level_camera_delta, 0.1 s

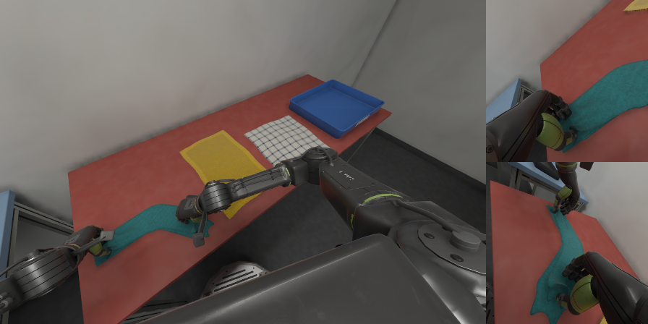R -172 584 200, -1 100 0, -98 -1 20, 34, tips 15 23 124, 21 71 126, 3 72 125, -14 73 123, -29 73 110. L -439 582 123, -1 100 -1, 61 -1 -79, 27, tips 15 -26 124, 21 -69 125, 4 -67 125, -13 -70 122, -29 -72 110. Base. Camera 610, 0 78 62, 100 0 0

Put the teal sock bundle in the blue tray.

R503500500500500500513t500493500i500507499m501506500r501504499l501506499 L500499500500500500514t500507500i500493500m500493500r500496500l501496499 B500500500
